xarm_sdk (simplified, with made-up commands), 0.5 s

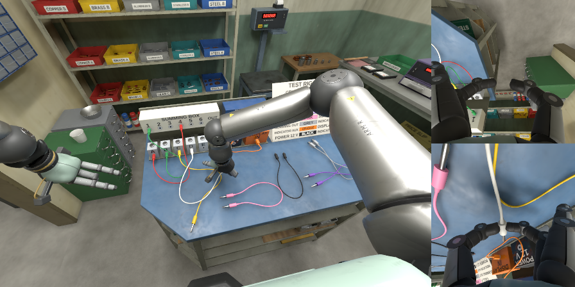R 548 -133 896, 31 -16 -94, 70 70 11, 7, tips 0 -14 128, 23 93 137, 0 11 130, -23 91 138. L 491 339 1037, 21 -5 -98, 17 99 -1, 21, tips 0 20 129, 23 -101 131, 0 -19 131, -23 -102 129. Base. Camera 135 -14 1514, 68 -13 -73, -19 -98 0
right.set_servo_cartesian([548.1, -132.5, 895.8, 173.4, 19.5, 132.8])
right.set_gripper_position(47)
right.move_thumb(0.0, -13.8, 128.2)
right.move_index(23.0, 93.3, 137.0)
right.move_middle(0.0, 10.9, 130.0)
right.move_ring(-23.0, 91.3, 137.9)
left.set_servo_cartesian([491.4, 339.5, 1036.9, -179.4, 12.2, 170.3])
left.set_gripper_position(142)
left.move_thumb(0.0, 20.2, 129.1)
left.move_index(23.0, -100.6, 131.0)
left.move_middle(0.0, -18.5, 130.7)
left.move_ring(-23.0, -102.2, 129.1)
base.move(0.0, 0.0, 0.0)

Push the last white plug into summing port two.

right.set_servo_cartesian([547.5, -132.8, 917.7, 173.6, 19.5, 132.8])
right.set_gripper_position(0)
right.move_thumb(0.0, -7.1, 124.5)
right.move_index(23.0, 87.6, 141.0)
right.move_middle(0.0, -1.4, 123.5)
right.move_ring(-23.0, 78.1, 144.8)
left.set_servo_cartesian([490.8, 339.8, 1036.9, -179.4, 12.3, 170.3])
left.set_gripper_position(146)
left.move_thumb(0.0, 20.3, 129.2)
left.move_index(23.0, -103.3, 128.4)
left.move_middle(0.0, -17.9, 130.6)
left.move_ring(-23.0, -102.3, 128.8)
base.move(0.1, 0.0, 0.0)
